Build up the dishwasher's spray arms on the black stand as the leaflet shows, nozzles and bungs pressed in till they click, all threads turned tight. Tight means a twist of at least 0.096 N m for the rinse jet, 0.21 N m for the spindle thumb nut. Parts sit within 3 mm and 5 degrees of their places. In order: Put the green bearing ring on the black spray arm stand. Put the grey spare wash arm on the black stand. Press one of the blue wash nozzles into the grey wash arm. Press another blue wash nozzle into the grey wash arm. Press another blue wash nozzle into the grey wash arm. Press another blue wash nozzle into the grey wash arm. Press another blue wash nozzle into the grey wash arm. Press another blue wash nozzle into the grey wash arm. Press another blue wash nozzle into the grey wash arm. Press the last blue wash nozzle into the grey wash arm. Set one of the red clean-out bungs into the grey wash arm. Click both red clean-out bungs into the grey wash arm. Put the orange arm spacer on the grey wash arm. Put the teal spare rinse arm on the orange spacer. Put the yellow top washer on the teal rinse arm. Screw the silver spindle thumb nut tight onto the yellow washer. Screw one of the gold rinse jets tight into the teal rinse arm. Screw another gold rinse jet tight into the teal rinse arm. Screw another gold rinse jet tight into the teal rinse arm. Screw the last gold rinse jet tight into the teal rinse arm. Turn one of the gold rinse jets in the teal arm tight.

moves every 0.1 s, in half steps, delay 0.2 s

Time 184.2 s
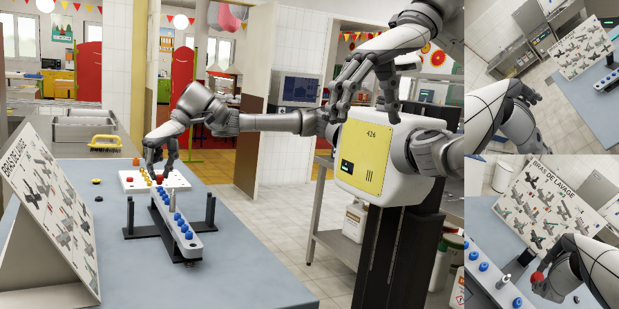C513 R460573488500600501417500444008t516534634i518566636m507549568r489547560e500549586 L554515399500600500593500537104t509510633i525388635m507387635r489387631e641524394

R550510413
R550516413498496501500
R549516415498494501500
R551516414498494501500
R549518415498494501500e539498421
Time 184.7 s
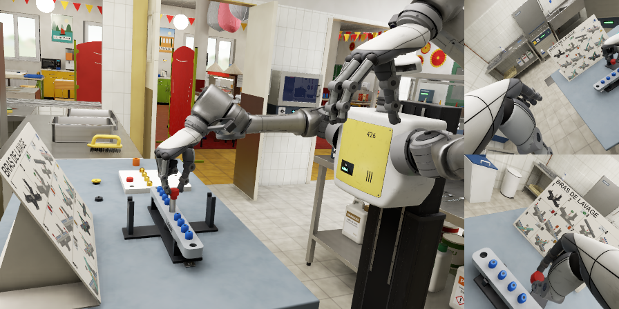C513 R473575462500600500420501440008t516534634i518566636m507549568r489547560e505548564 L554515399500600500593500537104t509510633i525388635m507387635r489387631e641524394

R544520424e539496428
R537522439499496503500
R524532461
R512540481
R506536493
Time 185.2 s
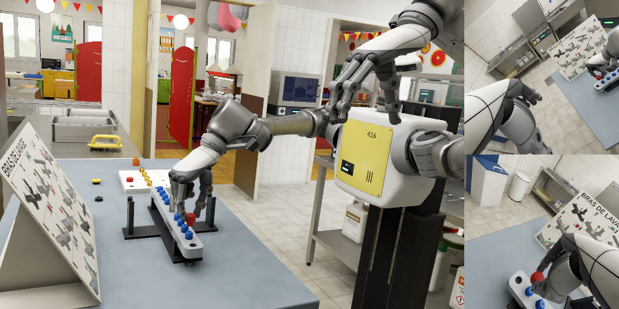C513 R485581440500600501423501436008t516534634i518566636m507549568r489547560e515547544 L555515399500600500593500537104t509510633i525388635m507387635r489387631e641524394

R503524501
R501512504
hold
hold
hold
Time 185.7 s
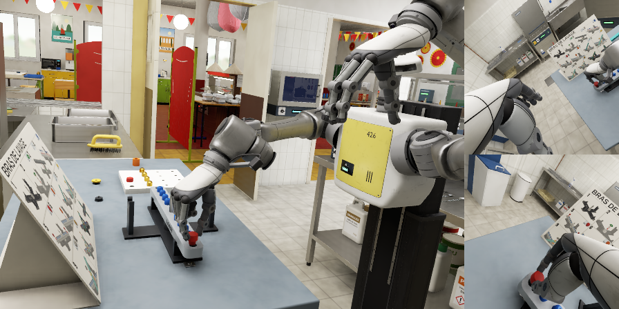C513 R487589437500600500423500436008t516534634i518566636m507549568r489547560e517552542 L554515399500600500593500537104t509510633i525388635m507387635r489387631e641524394

R501498504
hold
R502498506
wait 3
R501500504
R501504504
R501506504
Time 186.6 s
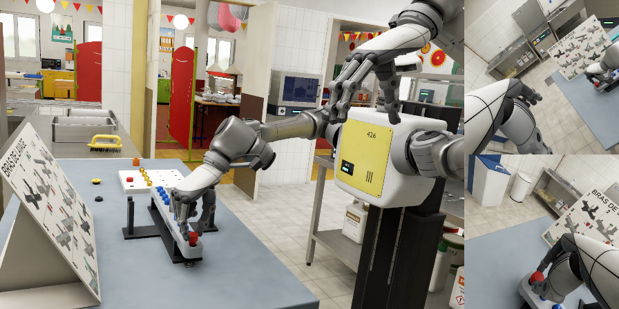C513 R487589437500600500423500436008t516534634i518566636m507549568r489547560e517552542 L554515399500600500593500537104t509510633i525388635m507387635r489387631e641524394

R503508503t507530488
R501514504t507530488
R501518504t507530488i504471487
Rt508530488
Rt508530488
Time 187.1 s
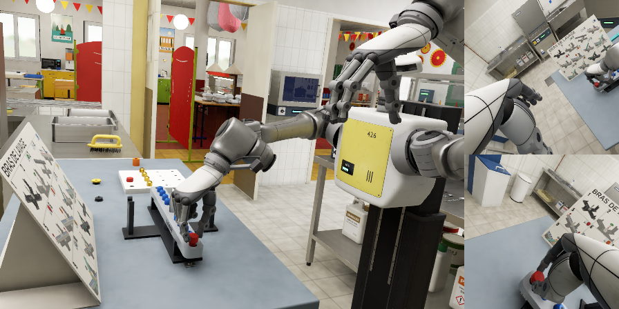C513 R487590437499600500423499436008t516533634i518566635m507549568r489547560e517553543 L555514399500600500593500537104t509510633i525388635m507387635r489387631e641524394

Rt508531488
Rt508531488
R500514504t508531488
R500504504t508531488
R500492504t508531488
R500490504t508531488
